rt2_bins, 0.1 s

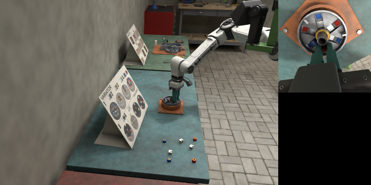R 819 -55 67, 0 0 -100, -12 -99 0, 13. Base. Camera 362 1235 799, 43 -78 -46, -87 -49 1

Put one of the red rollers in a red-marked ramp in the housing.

0 128 128 126 128 128 128 254 128 128 128
